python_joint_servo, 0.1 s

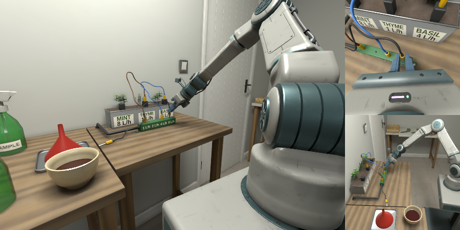R joints 51 46 47 103 13 11 -65, 685 -75 935, 62 35 -71, 49 -87 0, 13. Torso joints 499. Base. Camera -54 315 1117, 85 -46 -24, -48 -88 0
arm.servo_j([0.893, 0.803, 0.824, 1.804, 0.218, 0.191, -1.127])
arm.gripper.move(0.013)
torso.move(0.499)
base.move(0.000, 0.000, 0.000)

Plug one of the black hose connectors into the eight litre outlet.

arm.servo_j([0.886, 0.836, 0.816, 1.804, 0.208, 0.165, -1.138])
arm.gripper.move(0.000)
